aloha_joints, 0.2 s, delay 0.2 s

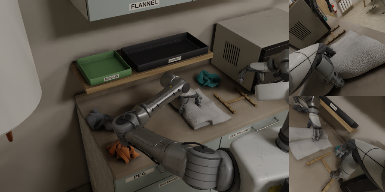R joints 62 79 -58 121 75 -44 24, 648 -254 144, 13 11 -99, 77 62 17, 59, tips 12 13 134, 25 88 136, 6 88 135, -11 90 132. L joints 62 40 -55 96 83 -61 -16, 672 35 17, 1 -3 -100, -24 97 -4, 92, tips 10 -1 134, 25 -107 136, 6 -111 134, -11 -113 131. Torso joints 661. Base. Camera -419 521 996, 78 -18 -61, -23 -97 -1
[1.082, 0.695, -0.956, 1.675, 1.449, -1.061, -0.281, 0.89, 0.010, -0.001, 0.134, 0.025, -0.107, 0.136, 0.006, -0.111, 0.134, -0.011, -0.113, 0.131, 1.076, 1.382, -1.007, 2.104, 1.306, -0.765, 0.414, 0.57, 0.012, 0.013, 0.134, 0.025, 0.088, 0.136, 0.006, 0.088, 0.135, -0.011, 0.090, 0.132, 0.661, 0.000, 0.000, 0.000]

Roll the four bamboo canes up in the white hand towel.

[1.082, 0.694, -0.957, 1.672, 1.450, -1.060, -0.284, 0.69, 0.010, -0.014, 0.136, 0.025, -0.097, 0.138, 0.006, -0.103, 0.136, -0.011, -0.103, 0.131, 1.076, 1.381, -1.007, 2.102, 1.307, -0.765, 0.412, 0.57, 0.013, 0.013, 0.134, 0.025, 0.089, 0.136, 0.006, 0.089, 0.135, -0.011, 0.090, 0.132, 0.661, 0.000, 0.000, 0.000]
